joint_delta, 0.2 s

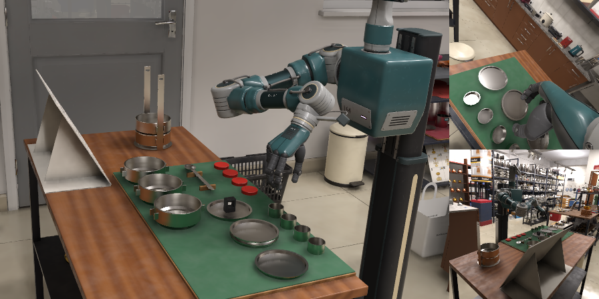R joints 72 11 -81 126 39 -103 84, 384 131 155, 2 0 -100, 95 32 2, 54, tips 15 13 125, 24 81 125, 6 82 125, -10 40 66, -21 39 60. Torso joints 655. Base. Camera 1129 1318 737, -41 -85 -34, -91 41 5

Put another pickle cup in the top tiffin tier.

R502417460437482522514501t500500500i500500500m500500500r500500500l500500500 B500500500
